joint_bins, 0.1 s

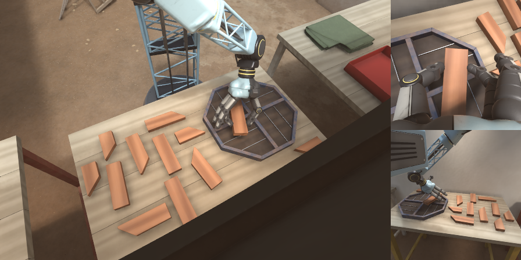R joints 15 86 42 121 36 -76 47, 611 170 891, 58 -17 -80, -18 -98 8, 49, tips 0 -37 175, 30 94 177, 0 35 177, -30 94 177. Torso joints 788. Base. Camera 983 -105 1586, -47 12 -88, 22 97 1

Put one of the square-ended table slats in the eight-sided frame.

124 127 129 123 126 135 118 58 128 128 128 128 128 128 128 128 128 128 128 128 128 128 128 128
